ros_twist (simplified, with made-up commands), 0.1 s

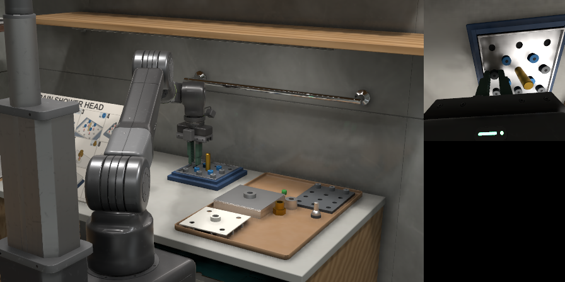R 746 278 49, 0 0 -100, 2 -100 0, 16. Base. Camera -892 -849 677, 81 52 -27, 55 -84 1

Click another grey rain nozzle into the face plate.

twist: {linear: {x: -0.002, y: 0.000, z: -0.034}, angular: {x: 0.00, y: 0.00, z: 0.00}}
gripper: {position: 0.000}
cmd_vel: {linear: {x: 0.000, y: 0.000}, angular: {z: 0.00}}
